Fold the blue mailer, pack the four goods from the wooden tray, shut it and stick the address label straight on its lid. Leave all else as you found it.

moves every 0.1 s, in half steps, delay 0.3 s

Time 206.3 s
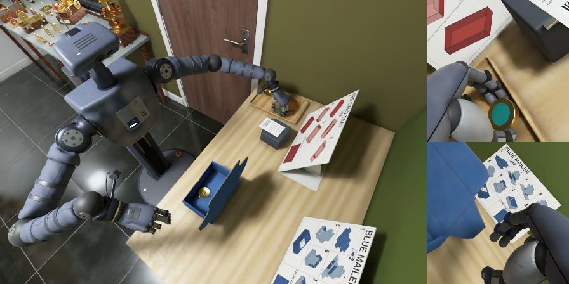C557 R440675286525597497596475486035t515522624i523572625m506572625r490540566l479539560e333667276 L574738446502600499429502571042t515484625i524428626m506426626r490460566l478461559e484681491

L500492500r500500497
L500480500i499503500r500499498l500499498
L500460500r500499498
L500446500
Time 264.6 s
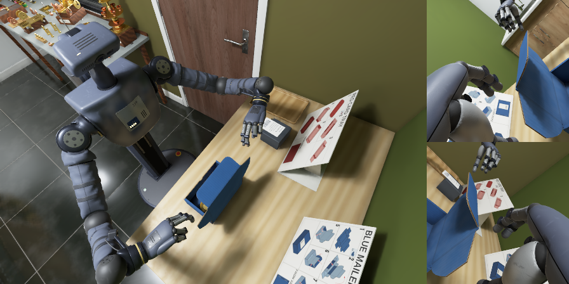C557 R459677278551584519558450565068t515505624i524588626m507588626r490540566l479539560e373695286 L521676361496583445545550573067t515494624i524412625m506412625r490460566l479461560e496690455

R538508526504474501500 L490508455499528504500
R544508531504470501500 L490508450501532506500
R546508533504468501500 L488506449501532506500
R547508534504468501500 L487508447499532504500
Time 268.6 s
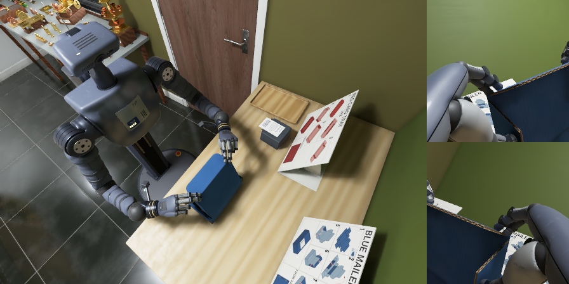C557 R462698309586547519549413492068t512506624i523591625m506587625r490541562l479540556e347729335 L495697350502547412480587545063t513490625i524412626m506414626r490460560l479459554e452722468

R467528527508500509500l500500501e452490517 L467528524508500509500t502497500i500502499m500502499
R474524522510498513500e463492513 L472524521508500512500t502491500i500505499m500505499r500499498l501499499
R482518516508500512500t501501500e472492508 L479518516508500512500t501491500i500504500l501499498
R490510509i500497500r499500502l500500501e483494504 L488510508t500504500i500499500m500498500r500502503l501501503
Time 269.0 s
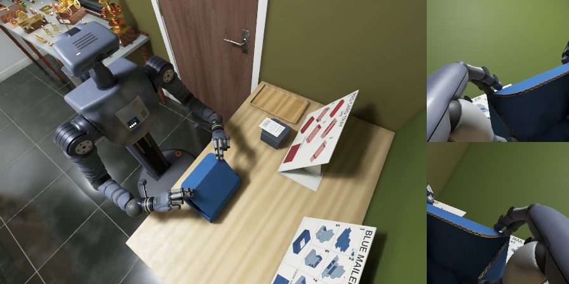C557 R455704314588544517545411494070t514505624i524591625m506588625r491541564l479539558e337728344 L487703356504543410483589542068t514494624i523411626m507412626r490459562l478461556e439725471

R496504502502500501500 L497504503i500497500r500501506l501502503
Rl500500501 Li500496500m500496501
Li500499500m500499501r500500502l500500502
R500500500i500499501m500499501 L500498500502500501500t500505500i500496500m500496500
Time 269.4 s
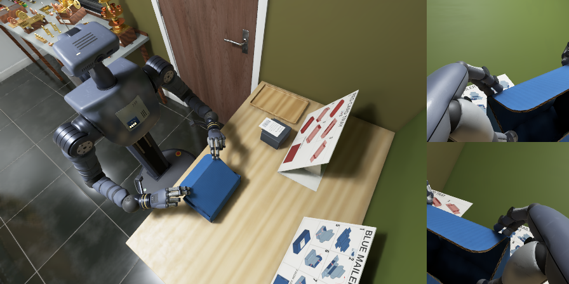C557 R450708318585549520552415489069t515506624i524590625m506588625r490541564l479539558e331726346 L482707360501548412477585547058t515487625i523414626m506414625r490459561l479460555e437722478

R500500500502496501500 L503494503506502502500t500513500i500488500m500489500
R500498497505494504500 L508486506512504505500t500517498i500484499m500483499e561470533
R499496494505490507500i500498500 L514474512519508508500i500489499e594450544
R499494494505486509500 L518468513526512509500i500495499e601442535
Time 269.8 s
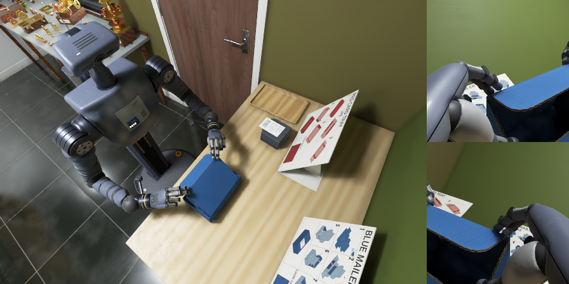C557 R450708318585549520552415489068t515506624i524589625m507589625r490541566l478539559e331726346 L482707360501549413476585547070t515495625i524411626m506410626r490460566l479461559e437722478

R499492494508484509500 L523470501530514504500m500498500
R498492493508482509500m500500499 L526476488530518499500t500501500
R498494493508482509500 L526482478526520493500
R499494494508484509500i500501500 L527490471525522489500
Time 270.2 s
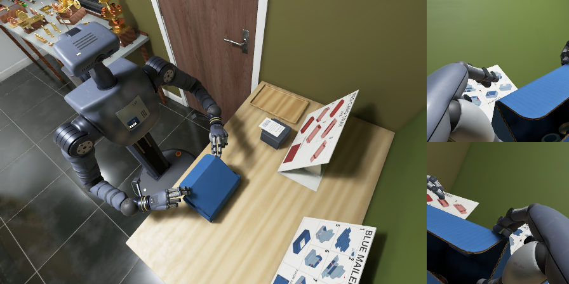C557 R450707318581552528556418490067t515506624i524588626m506588626r490541566l478539559e331726339 L484703362493560421476576560096t515511623i524395625m507394625r490460566l479461559e454712486

R500492497507490514500 L527492468524524486500
R498490499506496518500 L525492466521526487500
R497492500505498519500 L524492465520526485500
R497492500503500521500 L524492465521524484500
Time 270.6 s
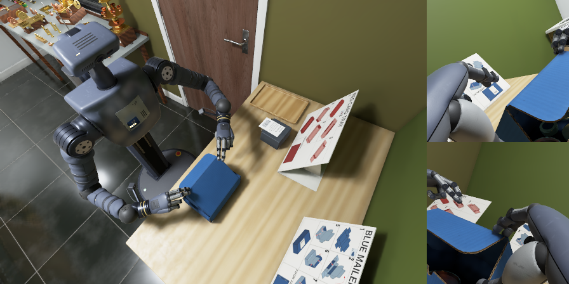C557 R449706317572555541563423493067t515506624i524587626m506589625r490541566l478539559e333724329 L490700358486576436489563577096t515513623i524395625m507393625r490460566l479461559e473706478

R499492502503500521500 L524492465523524485500
R500492500502502520500 L524494465523524485500
R500492500502502520500 L524496462521524487500
R499490502505500519500m500498501 L522498458521524487500
